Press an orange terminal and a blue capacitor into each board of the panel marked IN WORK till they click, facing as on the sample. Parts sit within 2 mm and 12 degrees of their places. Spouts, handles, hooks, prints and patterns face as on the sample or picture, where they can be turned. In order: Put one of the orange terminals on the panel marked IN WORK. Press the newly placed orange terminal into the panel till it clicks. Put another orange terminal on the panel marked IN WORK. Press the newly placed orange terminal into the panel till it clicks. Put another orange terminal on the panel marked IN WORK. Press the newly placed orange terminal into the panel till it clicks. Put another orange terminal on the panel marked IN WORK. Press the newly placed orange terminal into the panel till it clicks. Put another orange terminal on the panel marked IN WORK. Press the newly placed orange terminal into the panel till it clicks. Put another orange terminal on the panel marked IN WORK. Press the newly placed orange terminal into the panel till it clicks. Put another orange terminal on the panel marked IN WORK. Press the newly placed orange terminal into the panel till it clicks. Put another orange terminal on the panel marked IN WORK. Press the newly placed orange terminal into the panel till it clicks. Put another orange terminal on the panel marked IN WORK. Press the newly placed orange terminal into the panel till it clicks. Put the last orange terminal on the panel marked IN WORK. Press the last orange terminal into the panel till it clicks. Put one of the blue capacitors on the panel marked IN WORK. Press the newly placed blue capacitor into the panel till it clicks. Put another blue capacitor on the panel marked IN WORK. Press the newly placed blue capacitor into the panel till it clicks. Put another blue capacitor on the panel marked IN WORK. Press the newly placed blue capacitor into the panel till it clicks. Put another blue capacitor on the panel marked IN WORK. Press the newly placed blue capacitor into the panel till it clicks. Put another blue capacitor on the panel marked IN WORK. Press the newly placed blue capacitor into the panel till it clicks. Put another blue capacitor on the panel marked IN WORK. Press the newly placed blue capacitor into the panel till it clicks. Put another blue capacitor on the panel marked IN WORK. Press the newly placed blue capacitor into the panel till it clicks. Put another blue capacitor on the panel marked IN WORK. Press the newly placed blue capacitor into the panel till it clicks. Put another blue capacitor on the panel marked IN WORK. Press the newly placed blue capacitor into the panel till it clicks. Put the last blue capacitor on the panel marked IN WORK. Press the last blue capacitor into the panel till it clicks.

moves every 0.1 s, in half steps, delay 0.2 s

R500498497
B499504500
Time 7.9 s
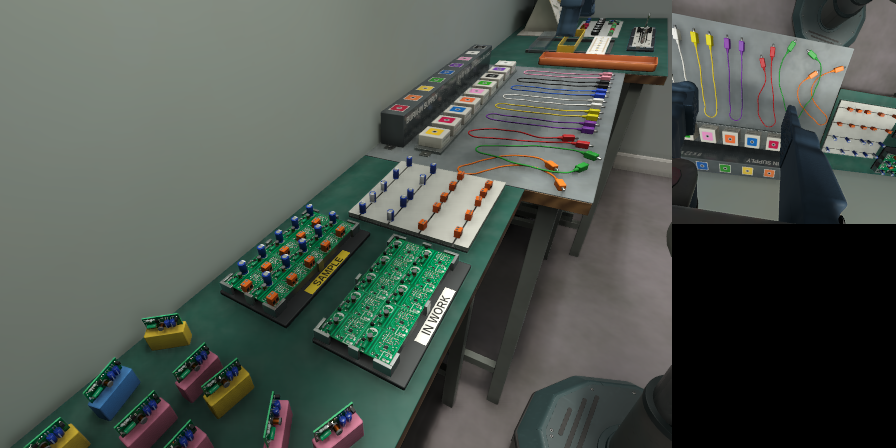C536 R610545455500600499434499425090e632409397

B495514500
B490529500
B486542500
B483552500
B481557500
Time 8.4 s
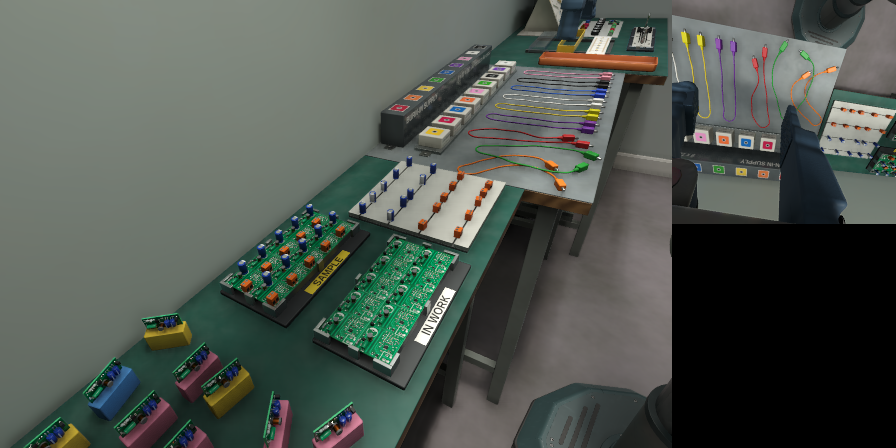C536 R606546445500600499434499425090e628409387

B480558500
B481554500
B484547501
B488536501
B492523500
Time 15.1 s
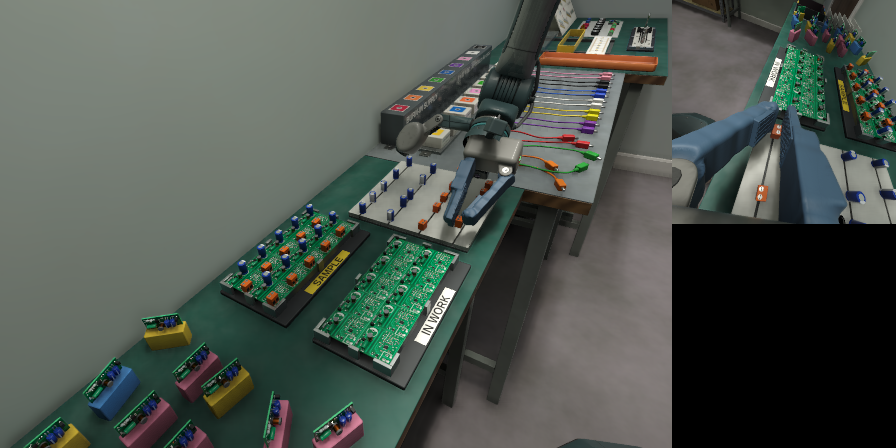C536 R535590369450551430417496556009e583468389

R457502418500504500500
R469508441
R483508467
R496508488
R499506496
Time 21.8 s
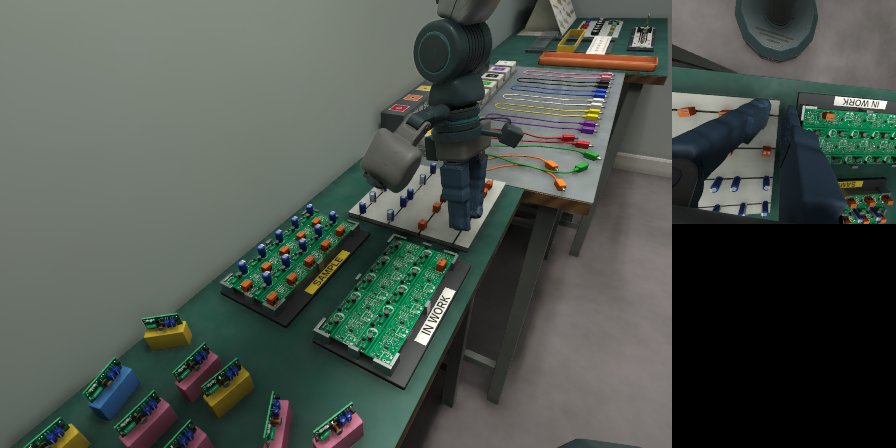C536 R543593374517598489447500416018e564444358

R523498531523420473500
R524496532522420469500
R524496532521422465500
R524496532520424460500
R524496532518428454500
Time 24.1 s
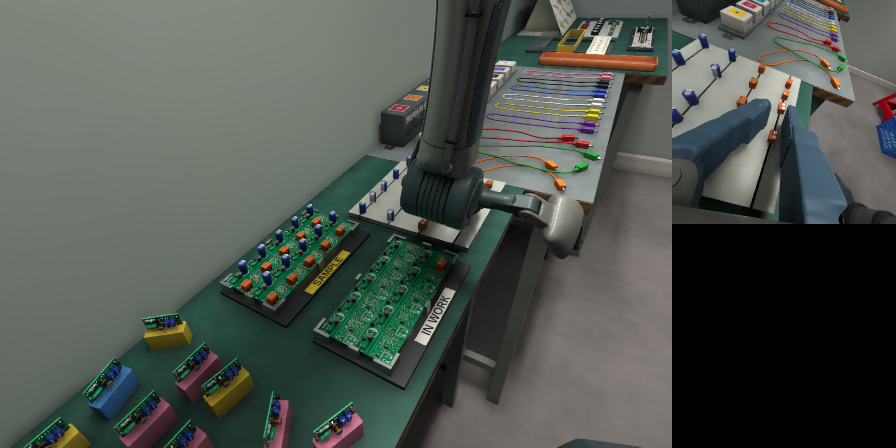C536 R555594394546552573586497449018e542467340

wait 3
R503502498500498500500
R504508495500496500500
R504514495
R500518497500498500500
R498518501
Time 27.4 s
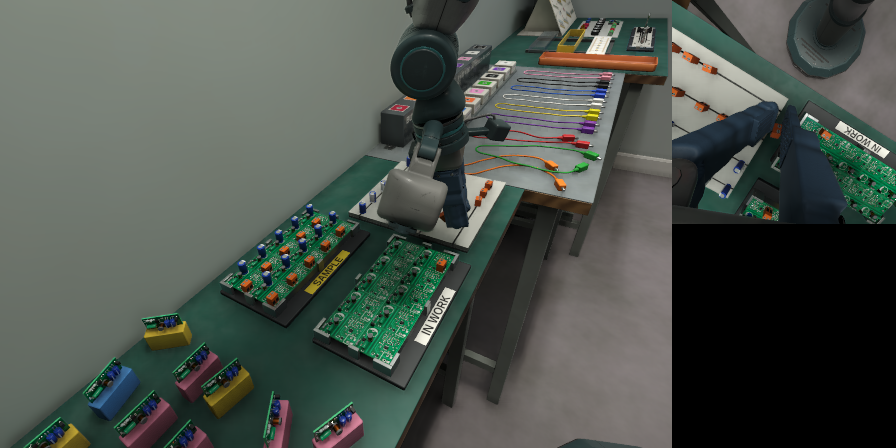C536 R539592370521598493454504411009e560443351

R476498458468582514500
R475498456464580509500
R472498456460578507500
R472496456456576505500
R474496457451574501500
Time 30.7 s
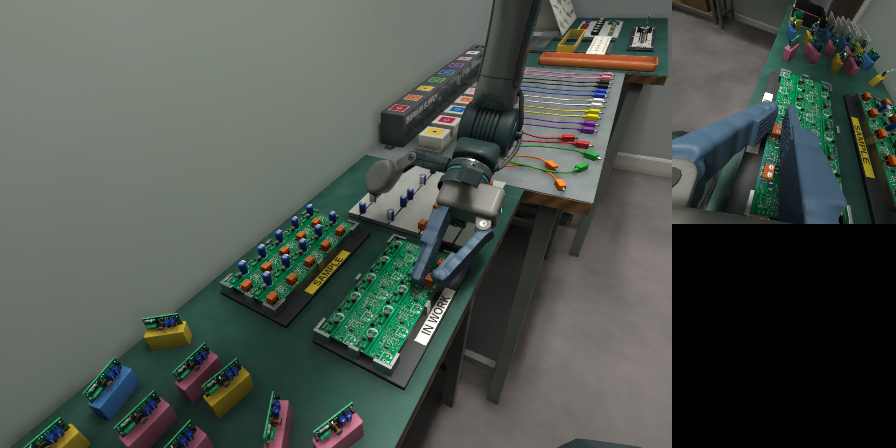C536 R520595345449551431419496558009e565469375

hold
hold
R502500499500500500510
R502500499500500500505
hold
hold
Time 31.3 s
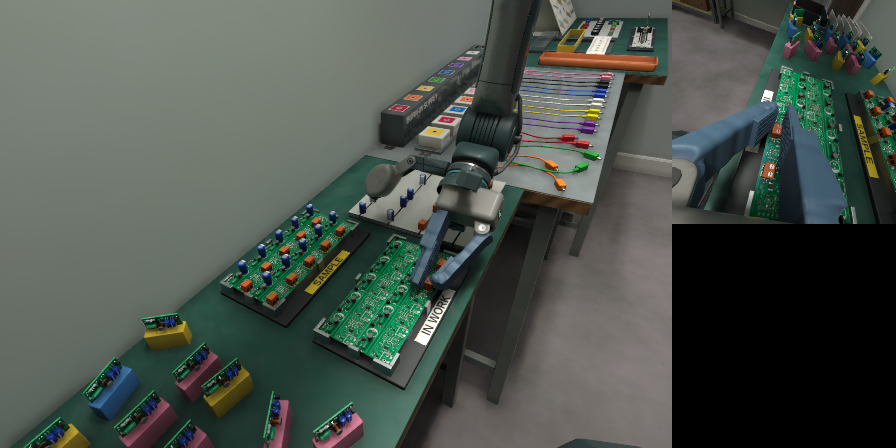C536 R520596345449551431419497558019e565470376

hold
R502496499
R500494500
R500486500
R502478499
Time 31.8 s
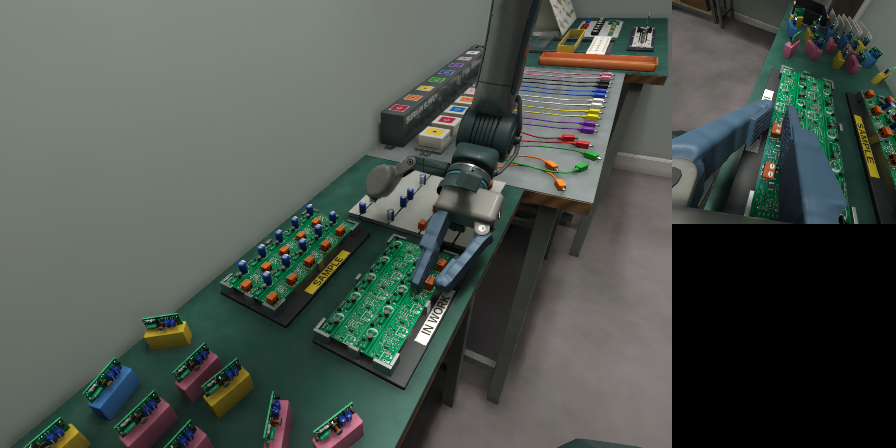C536 R520596345449551431419496558014e565470376

R507478500
R512482503
R519490506
R521498505
R514508502
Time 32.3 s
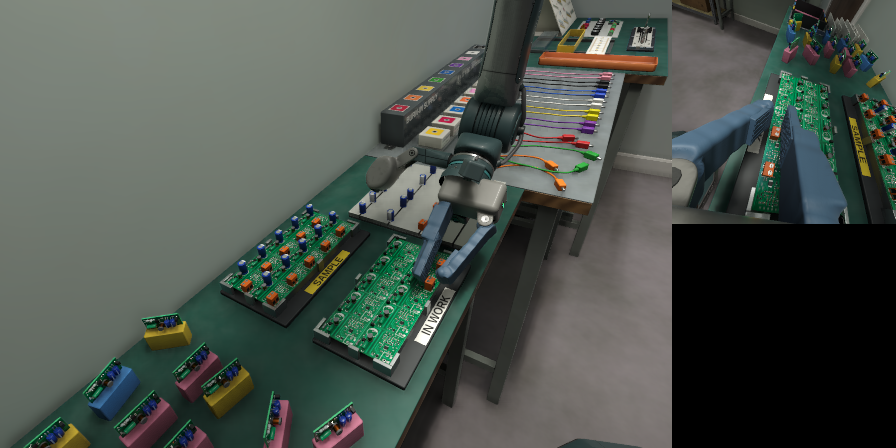C536 R521592345449552431419496558014e567466376

R504518499
R499522496
R498530494
R498530494
R498528494
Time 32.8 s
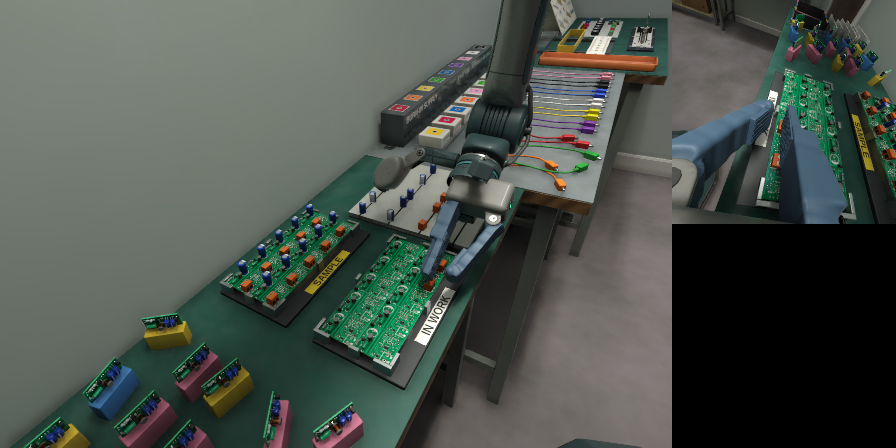C536 R523593346448550431419496558014e568469378

R499516496
R500504497
R500500497
hold
hold
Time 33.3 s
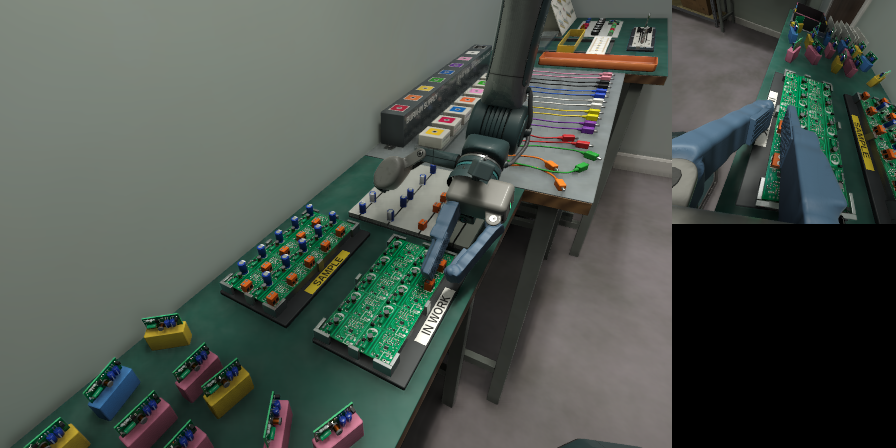C536 R523593346448550431419496558014e568468377

R502490499
R502480499502500499504
R503484500504498499500
R505494504510492503500
R512500513524482505500
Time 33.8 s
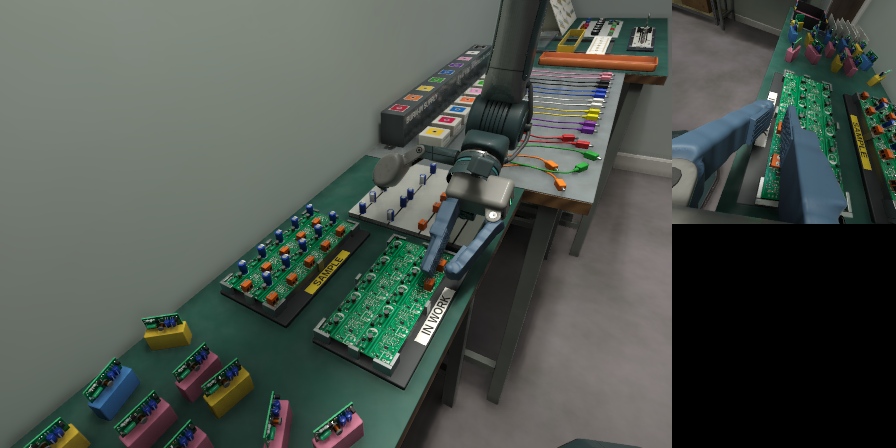C536 R523591346449552431419497558014e568465376

R519500526538470507500
R528500534550456508500
R533502541558444507500
R533504545558434507500
R533504548555430504500
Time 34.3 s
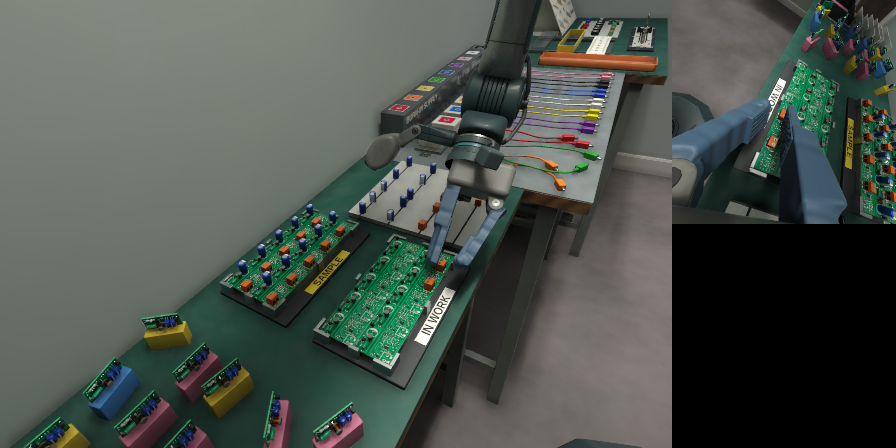C536 R528592352463570439408478531018e569454372

R532502551550426500500
R533500548546424498500
R533500548542422496500
R533500548540420493500
R533500548536418488500
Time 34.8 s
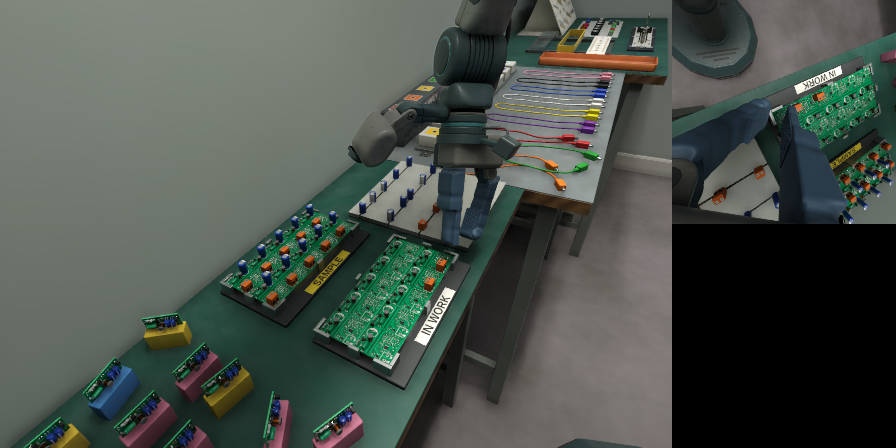C536 R538593365497594466415480452018e567445363

R532498546532418486500
R532498546530418483500
R533498548528418477500
R533498548525420474500
R533498548525420469500
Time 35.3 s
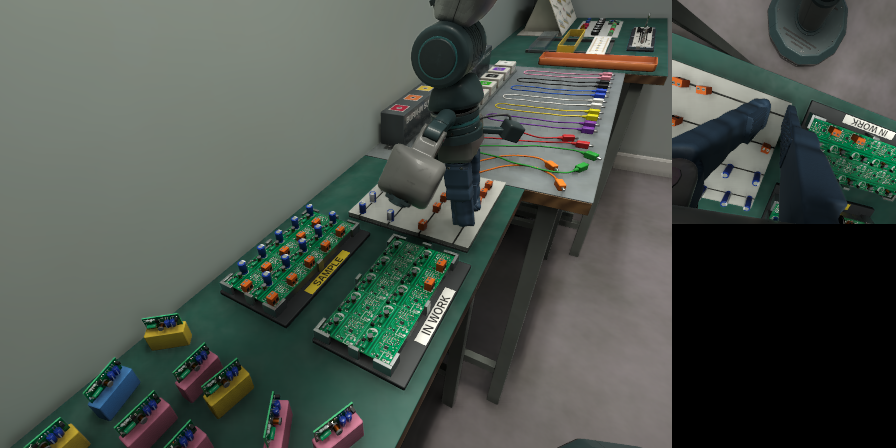C536 R546593377521598498463505407018e562443355

R534496547522422466500
R533496548521424462500
R534494549521426455500
R533494548522428452500
R531492549521432447500
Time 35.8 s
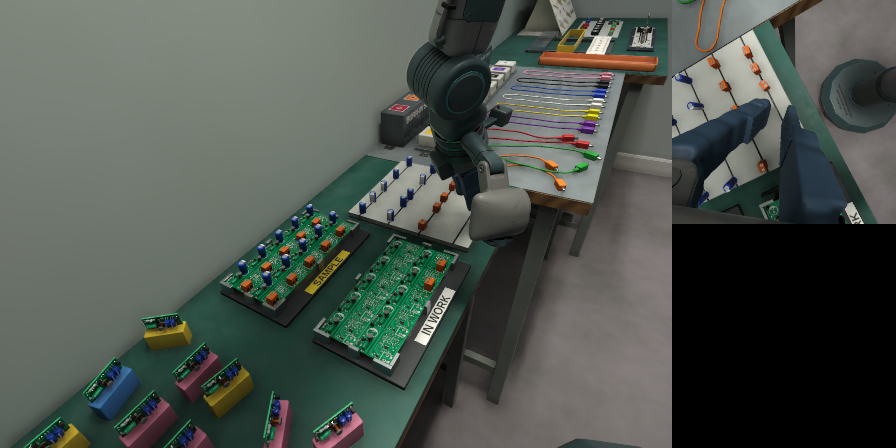C536 R554593390536586537537523410018e555449349

R532494546521438445500
R528498541518450447500
R522502533516462454500
R517504523512476469500
R510508510508488484500
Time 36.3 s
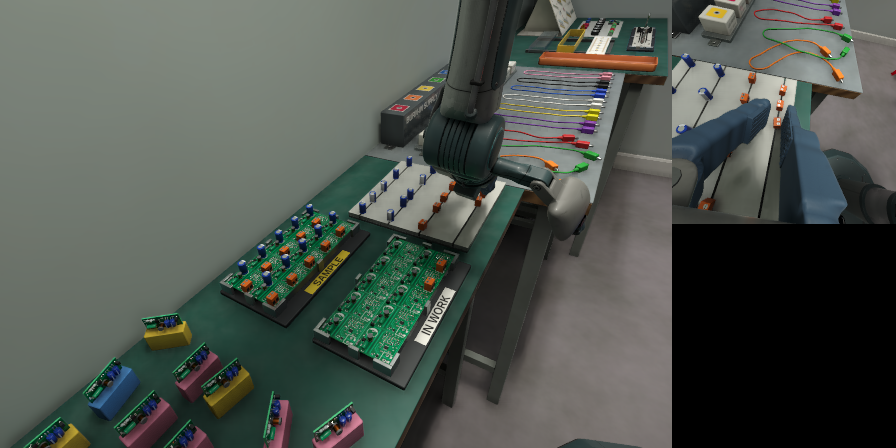C536 R561592401541559569584504446018e548462348

R505508504504496495500
R503506500
R504502499500500500500
hold
hold
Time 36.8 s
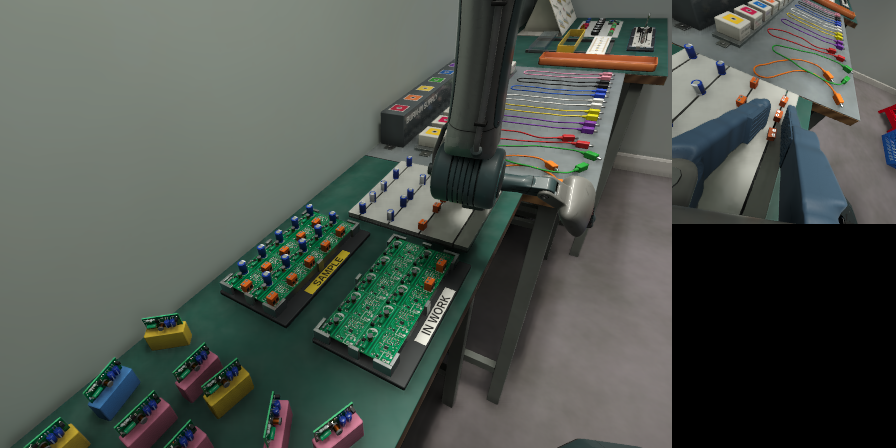C536 R562594404542551575588497453018e546467349

hold
hold
hold
R503498500
hold
hold
R503498500
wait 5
R501512502500490500500
R498524504500484500500
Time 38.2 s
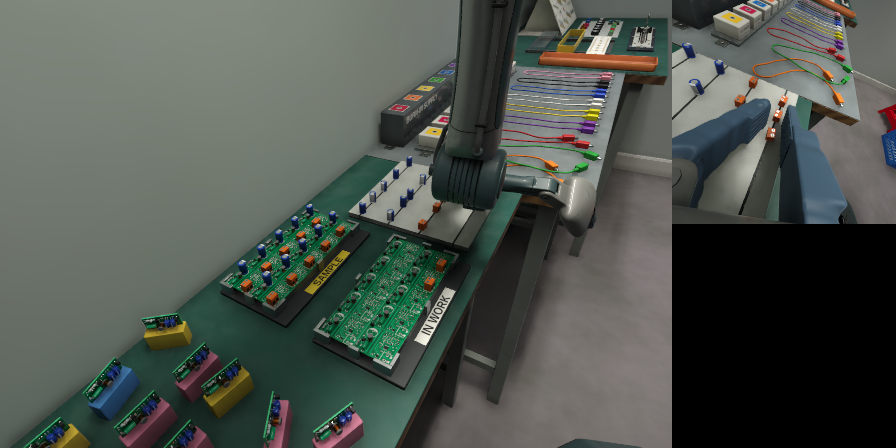C536 R563594404541551575589497454018e546467349

R498524504500488500500
R495514504
R497504502500498500500
R500498500500498500482
hold
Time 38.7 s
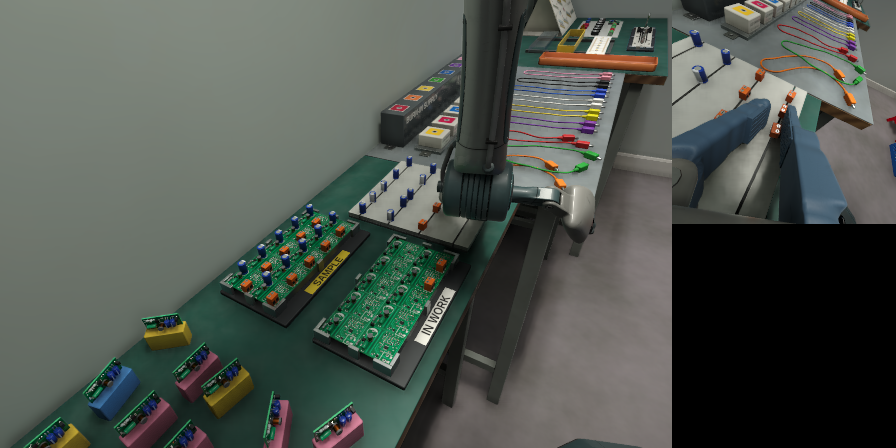C536 R562599405536551578592496461018e545472350

hold
hold
R502496499
R502482499
R502468499
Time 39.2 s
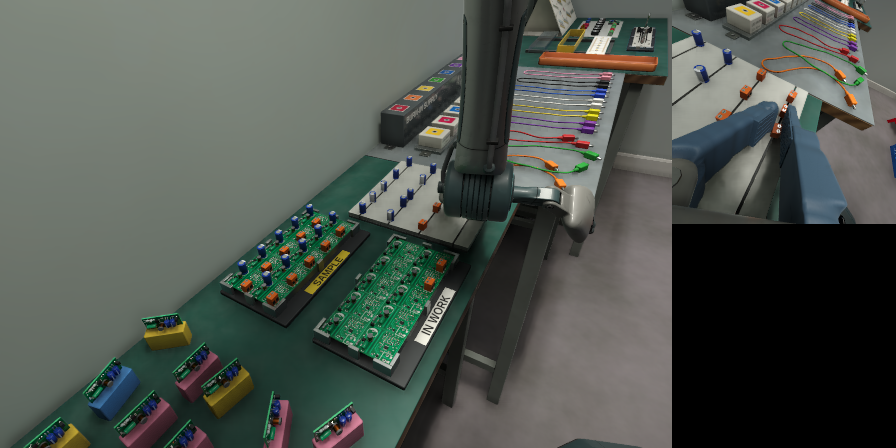C536 R562599405535551578592496461009e545471350

R500460497498504504500
R498464494497508510500
R490472483493516520500
R483484470489528533500
R477492459483540545500
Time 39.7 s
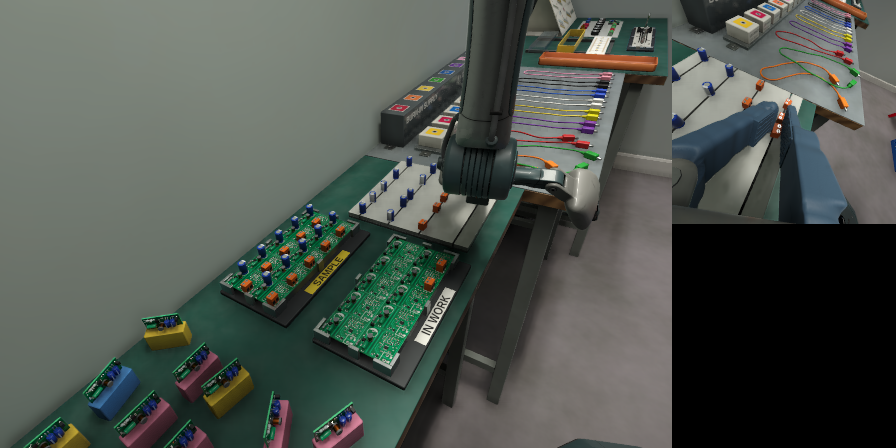C536 R560590402535558574588505454009e548461348

R474500452481550551500
R471502447479558553500
R468504447478564551500
R465502446477566547500
R466502448476568542500
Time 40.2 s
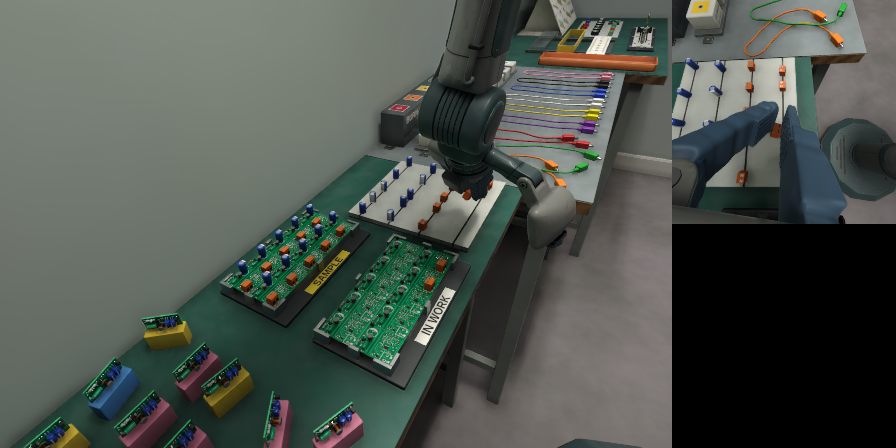C536 R553591391534581549554526420009e554448346

R468500447476572538500
R469500448476574535500
R466500448475574531500
R466500448475576526500
R468500447474576522500
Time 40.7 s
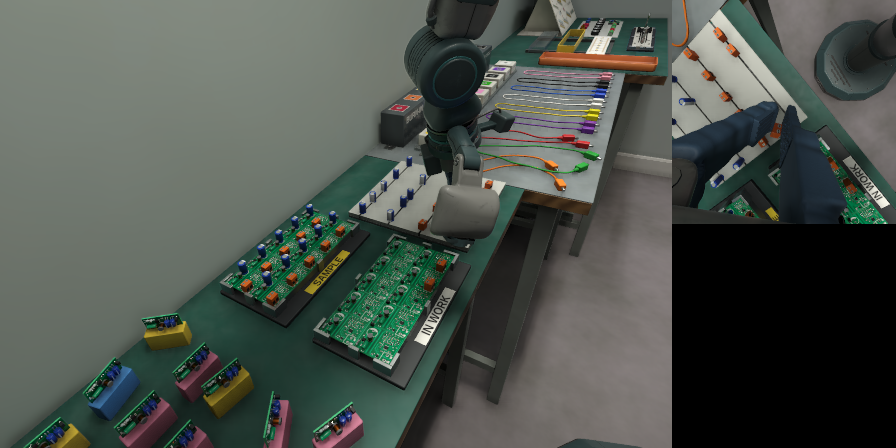C536 R544592377523597512486515402009e559442349

R468500447471576519500
R468498447469576515500
R468498447466578515500
R468498444463576510500
R468498444460574507500
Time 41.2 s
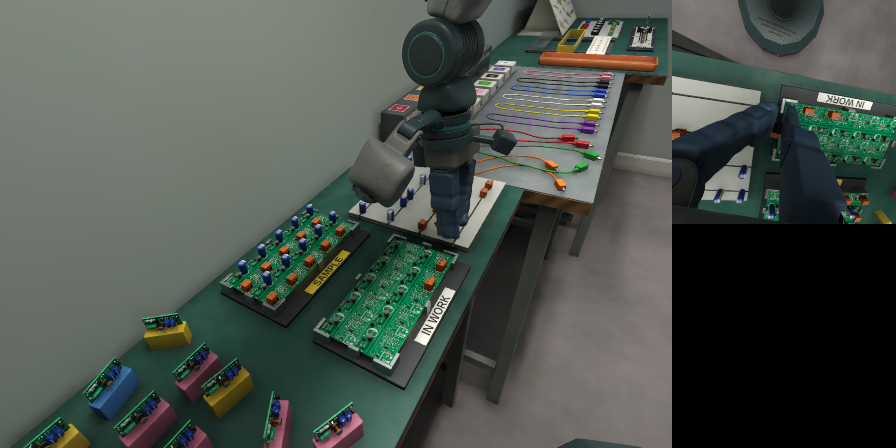C536 R534592363503597477426487434009e563442355

R466496443458572504500
R466496443454572502500
R464494445450570500500
R467494445448566496500
R467494445444562494500
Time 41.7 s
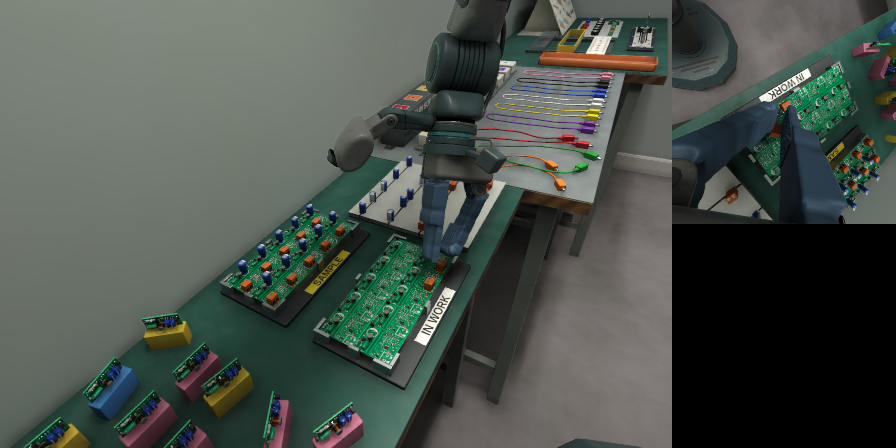C536 R524591349475582449404472501009e563448361

R467494445442558493500
R470498453445548493500
R477502462452536493500
R485508476469522495500
R493510488483512497500
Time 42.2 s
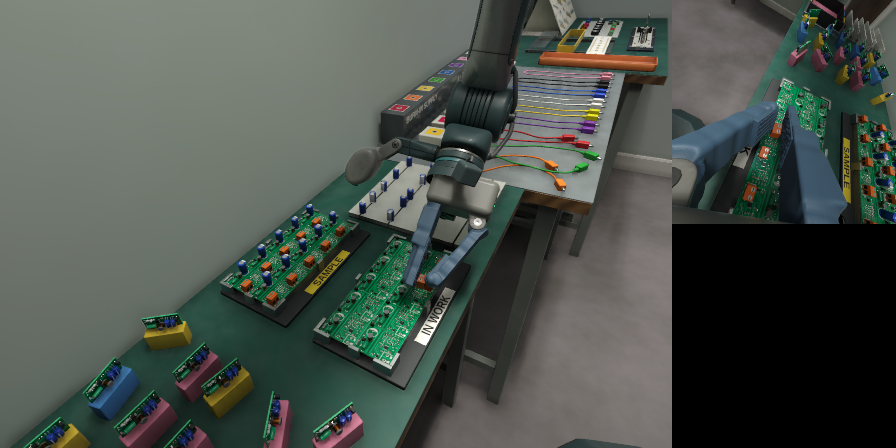C536 R515591337452556433416492553009e561462367

R500508493
R502508496
hold
hold
hold
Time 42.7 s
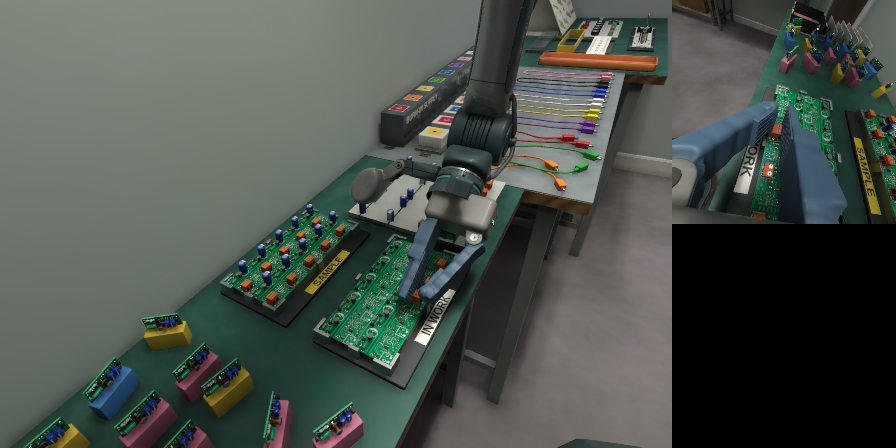C536 R514593336449552431419497558009e559467368

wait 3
R500504500
R500510500
R499514498500502500500
R500512500
R502506499
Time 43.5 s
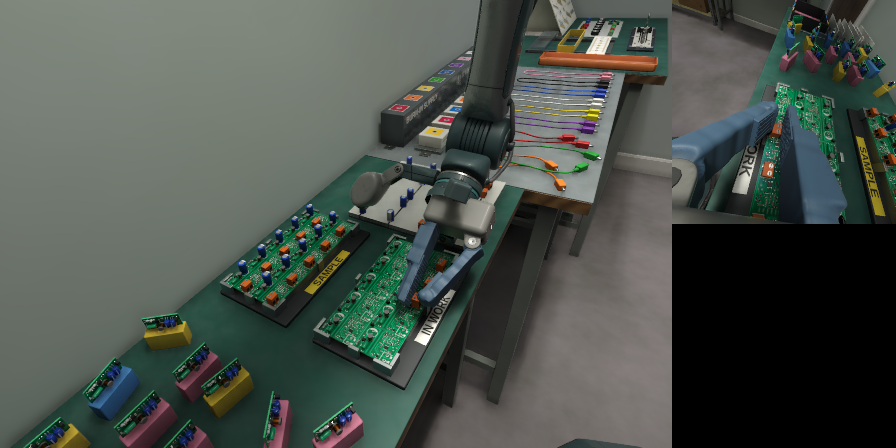C536 R513595336449551431419497558009e559469369

hold
hold
R502500499500500500510
R502500499500500500505
hold
hold
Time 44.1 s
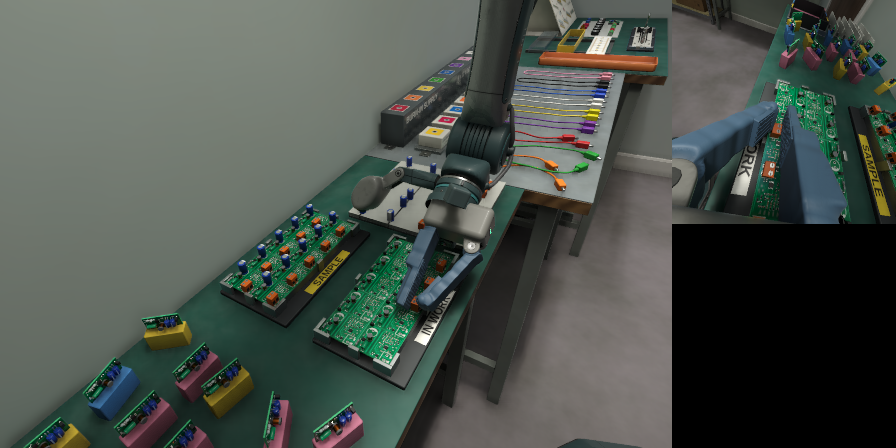C536 R513596336448552432419497559017e559470369

hold
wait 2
R500496500
R500490500
R500480500
R506476501
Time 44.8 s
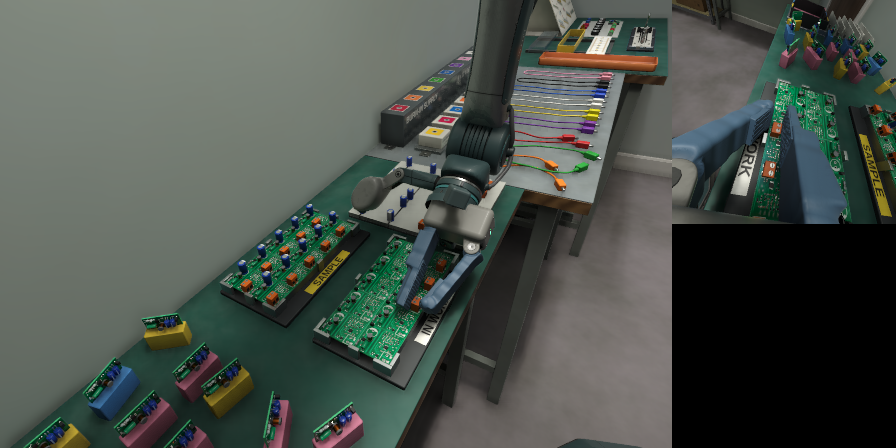C536 R513596336448552432419497559014e559469369

R511480502
R518488504
R521494505
R517502503
R509512498
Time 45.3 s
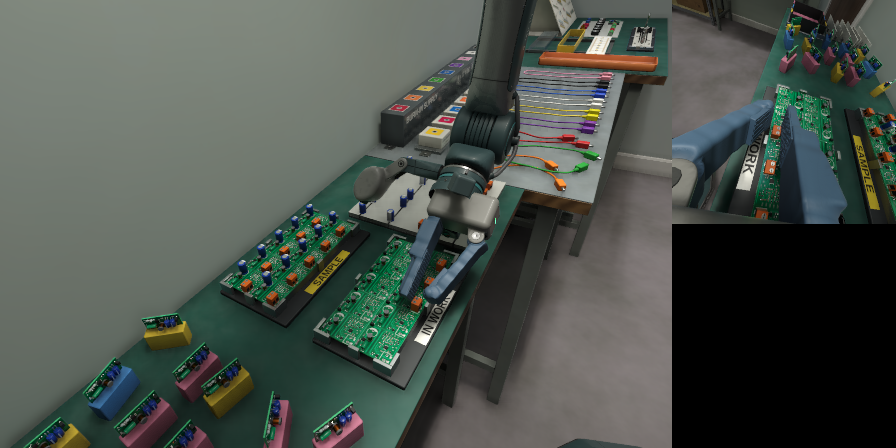C536 R515592337448552432419497559014e561466370

R503520498
R500526497
R501530494
hold
R499522496
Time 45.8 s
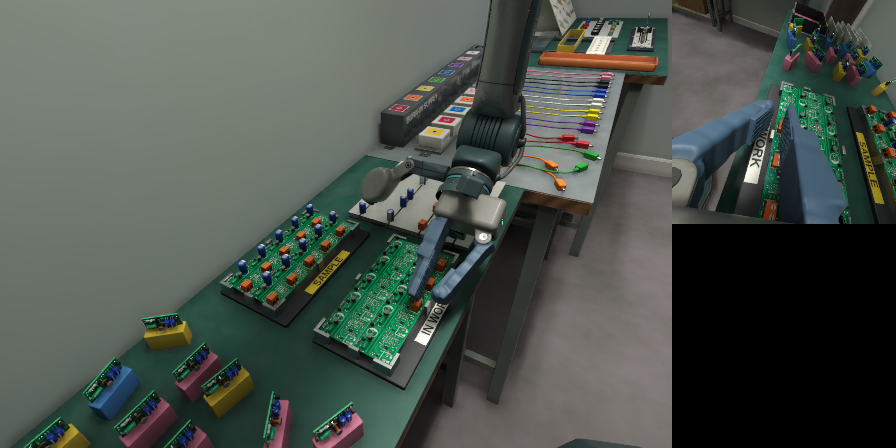C536 R517593337447550431419496559014e561469371

R500508497
R502502499
R503500498
hold
hold
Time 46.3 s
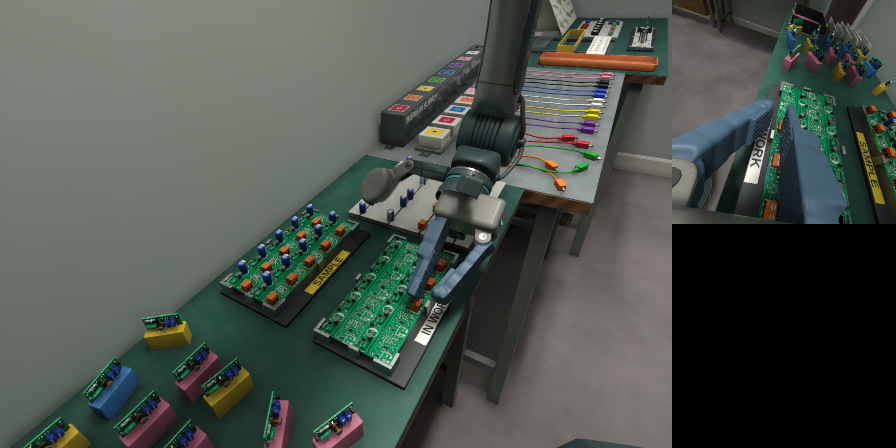C536 R517593337448551431419497559014e561467371

R503490498
R504480499502500499504
R506482505
R512494516500498500500
R524498539
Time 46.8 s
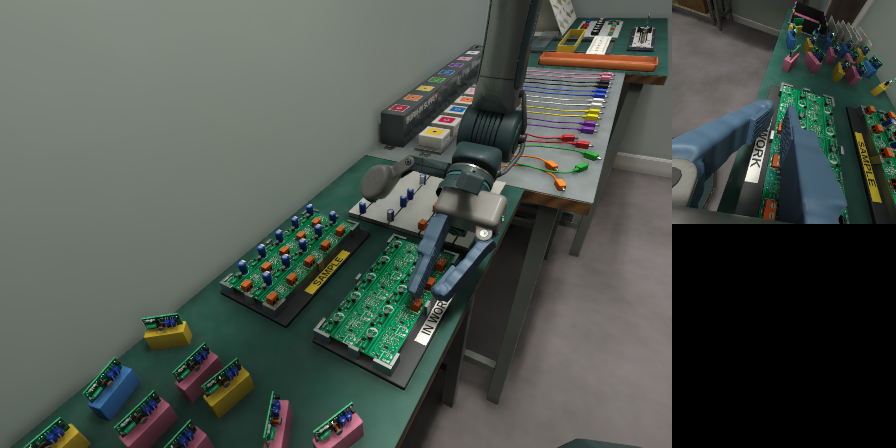C536 R517591337448552432419497559018e562464370

R538496564500498500500
R548496582500498500500
R553498588
R554498590500498500500
R555498591500496500500
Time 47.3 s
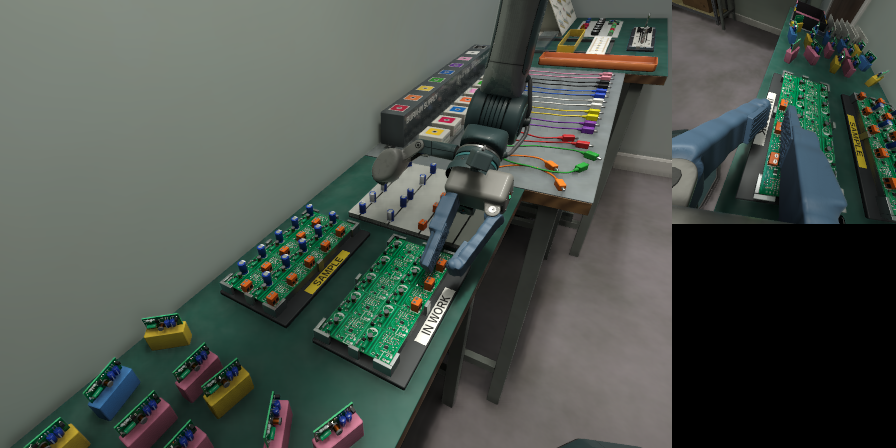C536 R527591354449551431418497557018e573466381

R554498590
R554500590500498500500
R553500588500498500500
R554498590500496500500
R553498588
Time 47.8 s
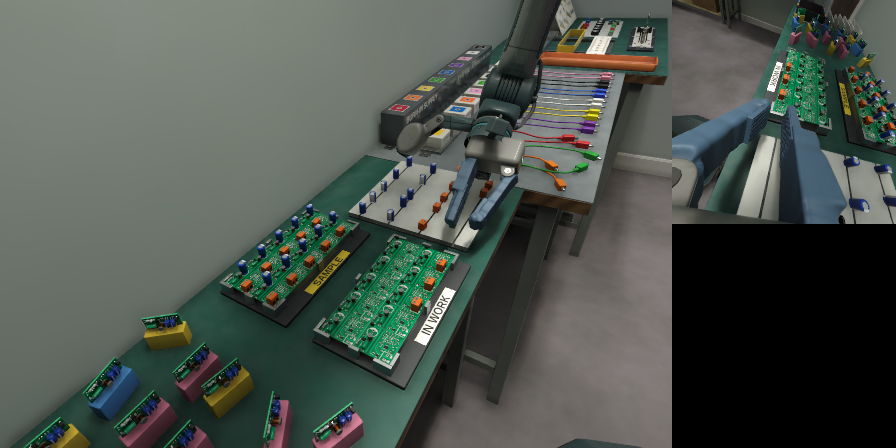C536 R541591376451551429417497556018e589470393

R553500588503498500500
R549502580503498500500
R542504571
R528508549500498500500
R516510525
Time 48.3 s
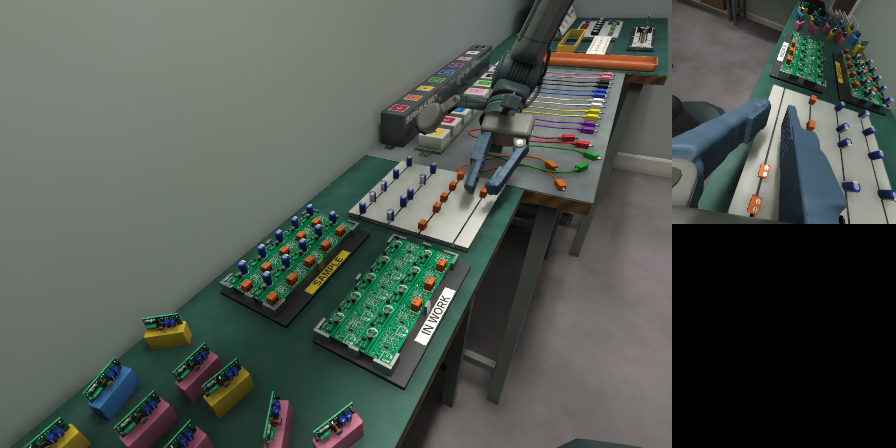C536 R555591399453551429415496553018e601477400

R505508506
R500504500
hold
hold
hold
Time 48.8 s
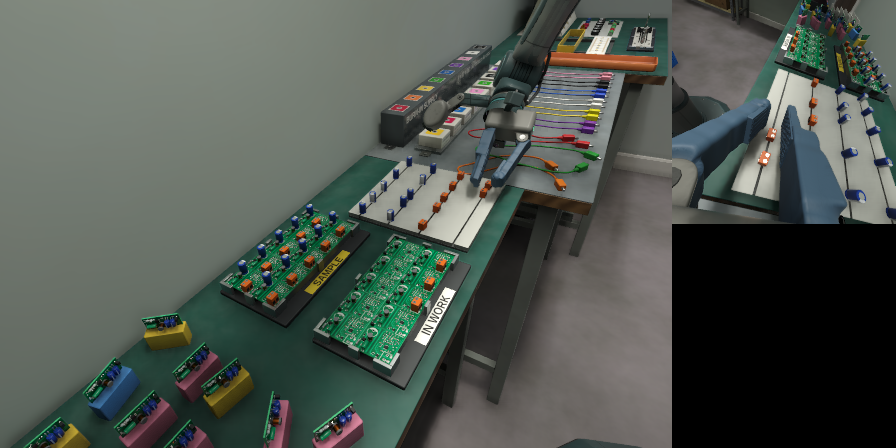C536 R558594404453551428415496553018e603481401

hold
R499498496
R498498494
R498496494
hold
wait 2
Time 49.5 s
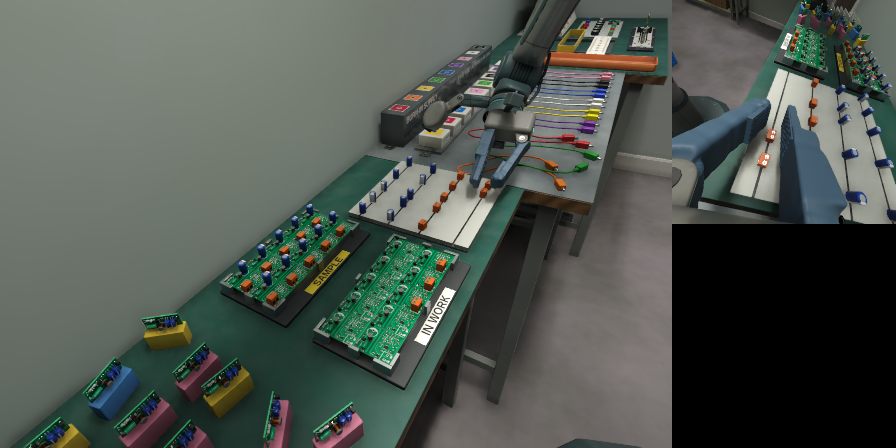C536 R558594404453551428415496553018e603481401

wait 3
R500512497500504500500
R503524498500506500500
R506524495500506500500
R506514495
hold
R502500496
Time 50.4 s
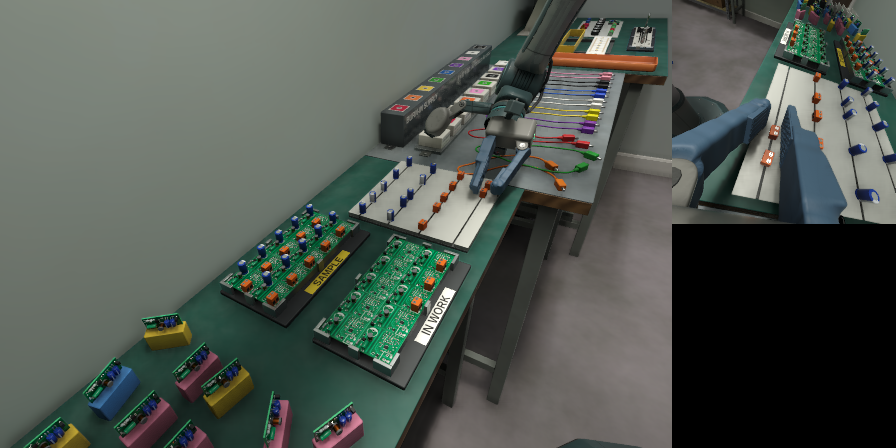C536 R559598404451551430417496556018e604484401

R502498496502500499482
hold
R500498497
hold
hold
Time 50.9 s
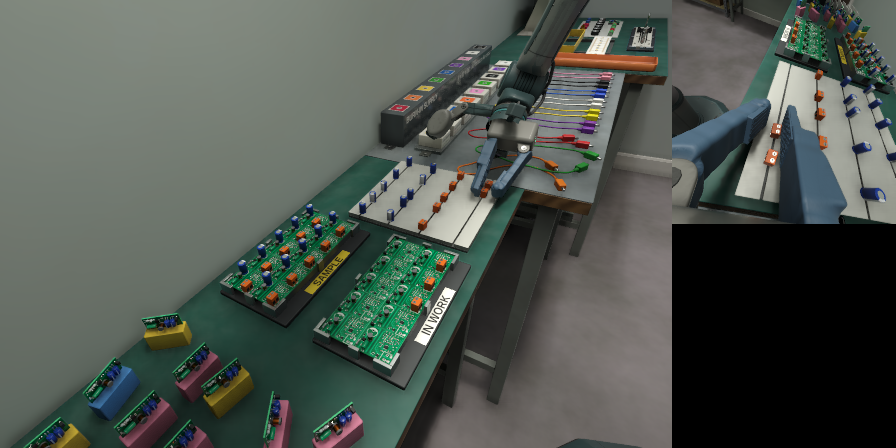C536 R559598404451552430417496556010e604484401

R500498497
R500496497
R500482497
R499468496
R496460491
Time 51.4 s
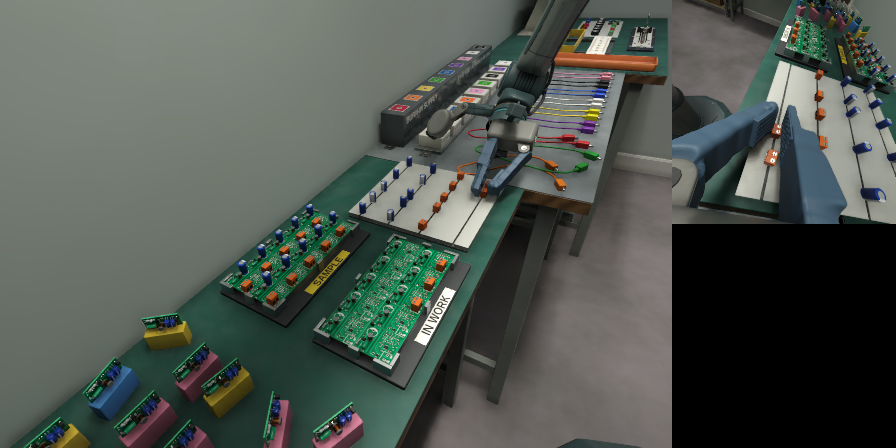C536 R559597404451552430417497556009e604483401

R490462480
R474470457
R458480434
R447490415
R444494407
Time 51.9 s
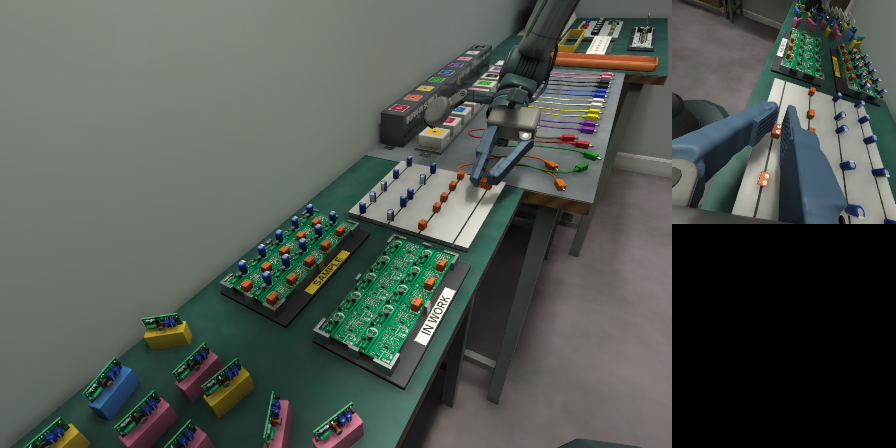C536 R552589394451552430417496556009e600473398

R443496406
R443496406498502501500
R441498407
R441498404
R441496404
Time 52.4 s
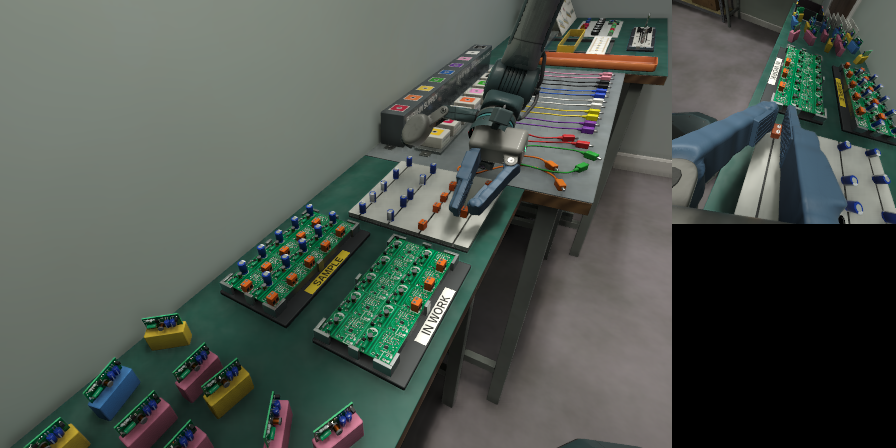C536 R538589372450551430418496557009e585467389

R443496406500502500500
R441496407
R441498407
R443498406
R444498407500502500500
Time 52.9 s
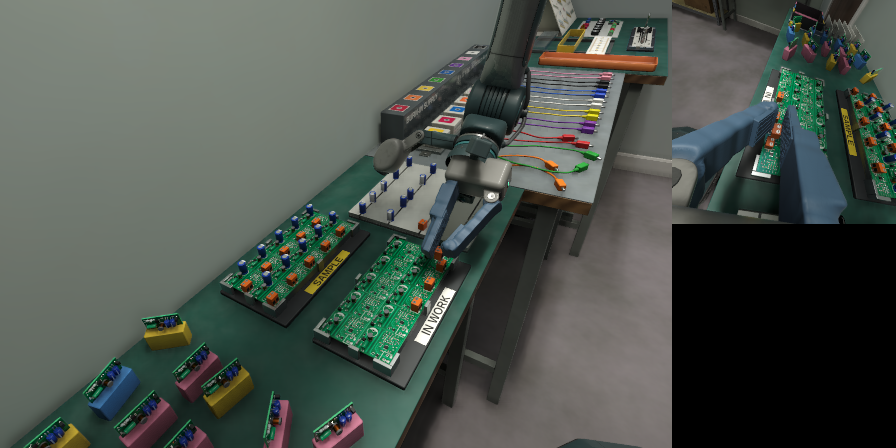C536 R521589348449551431418497557009e568464376

R446502413
R453506423
R469510448
R484512472
R496510491
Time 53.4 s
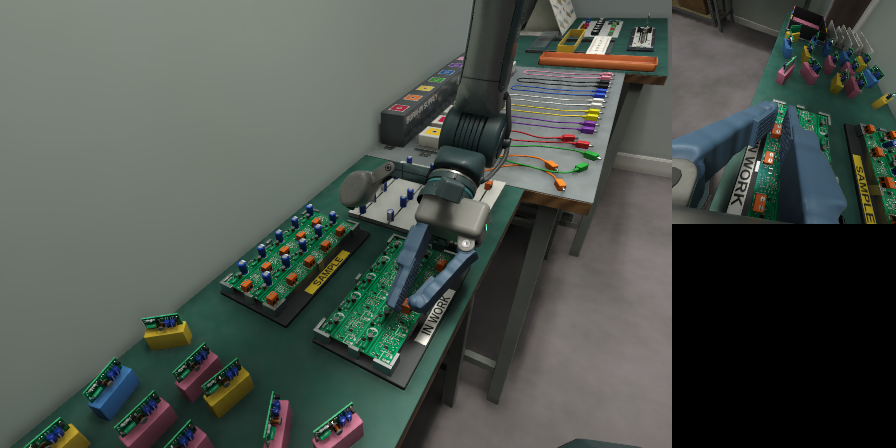C536 R508591327449552431418497558009e555465361

R500506497
R503502500
hold
hold
hold
